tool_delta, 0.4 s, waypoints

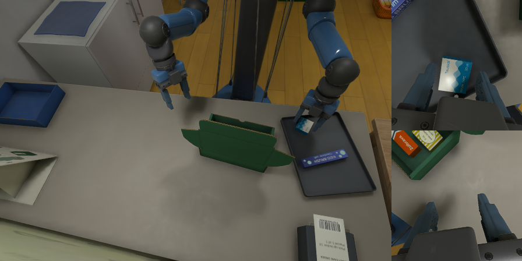R -110 548 427, 15 93 -32, -78 -9 -61, 60. L 342 673 387, -10 99 -14, -80 0 60, 59. Base. Camera 719, -8 87 49, 100 9 0

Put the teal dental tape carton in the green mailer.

L496500522500500500496 B500499500
